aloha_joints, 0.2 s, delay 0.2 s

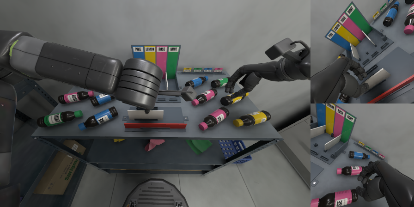R joints 110 75 -73 125 86 -81 54, 432 -271 1036, 0 17 -98, 100 1 0, 14, tips 15 33 124, 23 61 125, 7 61 125, -10 40 66, -21 39 60. L joints 122 23 -92 127 76 -97 101, 396 39 985, 3 11 -99, -100 -1 -3, 13, tips 15 -33 125, 24 -61 125, 7 -61 125, -10 -40 66, -21 -39 60. Torso joints 206. Base. Head 2 40. Camera 142 1 1290, 67 2 -74, 3 -100 0
[2.135, 0.397, -1.610, 2.214, 1.331, -1.688, 1.763, 0.14, 0.015, -0.033, 0.125, 0.024, -0.061, 0.125, 0.007, -0.061, 0.125, -0.010, -0.040, 0.066, -0.021, -0.039, 0.060, 1.919, 1.306, -1.272, 2.175, 1.503, -1.422, 0.943, 0.14, 0.015, 0.033, 0.124, 0.023, 0.061, 0.125, 0.007, 0.061, 0.125, -0.010, 0.040, 0.066, -0.021, 0.039, 0.060, 0.206, 0.000, 0.000, 0.000, 0.027, 0.703]

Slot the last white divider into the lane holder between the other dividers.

[2.109, 0.396, -1.636, 2.215, 1.291, -1.675, 1.771, 0.14, 0.015, -0.032, 0.125, 0.024, -0.061, 0.125, 0.007, -0.061, 0.125, -0.010, -0.040, 0.065, -0.022, -0.039, 0.059, 1.919, 1.306, -1.272, 2.175, 1.503, -1.422, 0.942, 0.14, 0.015, 0.032, 0.124, 0.024, 0.061, 0.125, 0.007, 0.061, 0.125, -0.010, 0.040, 0.066, -0.021, 0.039, 0.060, 0.206, 0.000, 0.000, 0.000, 0.027, 0.702]
